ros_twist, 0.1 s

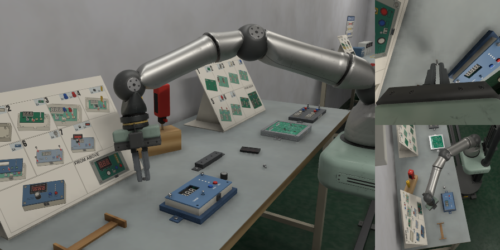R 466 519 52, -21 7 -98, -77 -63 12, 8. Base. Camera -90 1128 422, 55 -79 -28, -82 -57 0

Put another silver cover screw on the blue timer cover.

twist: {linear: {x: -0.210, y: 0.015, z: 0.056}, angular: {x: 0.85, y: 0.99, z: 0.44}}
gripper: {position: 0.000}
cmd_vel: {linear: {x: 0.000, y: 0.000}, angular: {z: 0.00}}
